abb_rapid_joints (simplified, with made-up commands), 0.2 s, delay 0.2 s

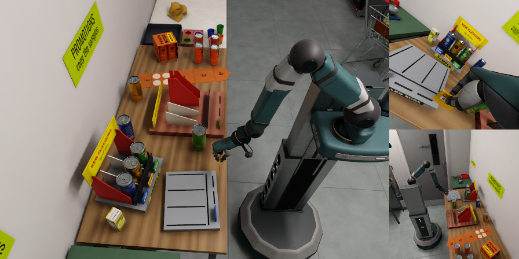R joints 91 42 128 -29 8, 73 -474 1052, 8 -3 -100, -12 -99 2, 0, tips 16 38 124, 17 54 126, 7 44 66. Torso joints 890. Base. Camera 750 -549 2110, -62 -3 -78, -5 100 -1
MoveAbsJ [90.9,42.4,128.0,-29.1,7.8], v10, fine, tool0;
g_MoveTo 0.0;
Set_thumb [15.7,38.4,124.2];
Set_index [16.7,53.9,125.9];
Set_middle [6.5,44.4,65.7];
Set_torso [889.6];
Set_base [0.0,0.0,0.0];

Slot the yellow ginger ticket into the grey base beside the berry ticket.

MoveAbsJ [91.1,42.4,128.0,-29.0,7.7], v20, fine, tool0;
Set_thumb [16.5,44.8,122.3];
Set_index [17.6,47.8,124.0];
Set_middle [6.6,44.4,65.8];
Set_base [21.2,0.0,-0.2];
